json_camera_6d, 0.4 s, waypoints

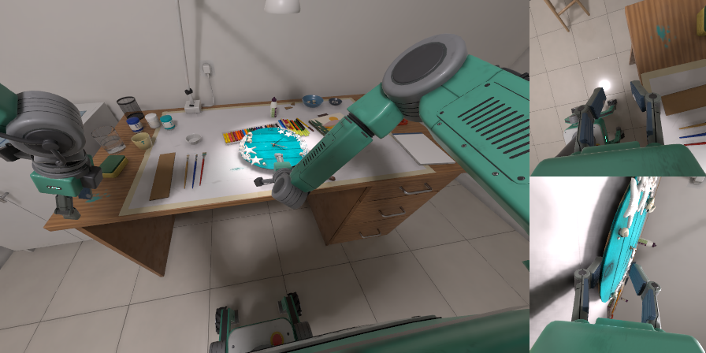R 50 -53 671, -8 -44 89, -3 -90 -44, 42. L -420 63 399, -45 64 62, -14 -73 66, 42. Base. Head -10 48. Camera 496, 0 -67 -74
{"right": {"position": [0.050, -0.053, 0.671], "rotation": [-0.997, 0.060, -0.054, -0.030, -0.896, -0.443], "gripper": 0.042}, "left": {"position": [-0.420, 0.063, 0.399], "rotation": [-0.883, -0.213, -0.418, -0.137, -0.735, 0.664], "gripper": 0.042}, "base": [0.000, 0.000, 0.000], "head": [-0.171, 0.832]}

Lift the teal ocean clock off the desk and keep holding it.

{"right": {"position": [0.050, -0.053, 0.672], "rotation": [-0.997, 0.060, -0.054, -0.030, -0.898, -0.440], "gripper": 0.004}, "left": {"position": [-0.420, 0.063, 0.399], "rotation": [-0.883, -0.213, -0.418, -0.137, -0.735, 0.664], "gripper": 0.042}, "base": [0.000, 0.000, 0.000], "head": [-0.171, 0.832]}
